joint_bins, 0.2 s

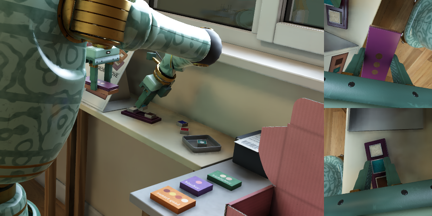R joints 89 16 -99 66 -85 56 -67, 587 16 51, 0 55 -83, 100 1 0, 26. L joints 75 26 -69 108 116 -131 33, 462 91 116, 1 0 -100, -100 -1 -1, 49. Torso joints 235. Base. Camera -560 -860 513, 78 54 -31, 59 -80 9

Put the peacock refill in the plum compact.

127 128 128 127 128 127 127 32 128 128 128 128 128 128 128 91 128 128 128 128
